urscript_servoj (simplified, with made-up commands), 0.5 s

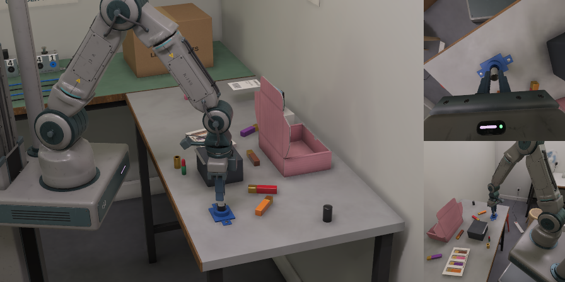R joints 7 27 4 122 -3 31 0, 479 -20 64, -1 0 -100, 0 100 0, 17. Torso joints 498. Base. Camera 690 -1487 941, -14 89 -44, 99 14 -4
servoj([0.1146, 0.4790, 0.0752, 2.1238, -0.0586, 0.5464, 0.0004])
rq_move(215)
set_torso([0.498])
set_base([0.000, 0.000, 0.0000])

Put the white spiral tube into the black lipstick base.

servoj([0.1107, 0.5070, 0.0712, 2.1275, -0.0622, 0.5139, 0.0040])
rq_move(227)
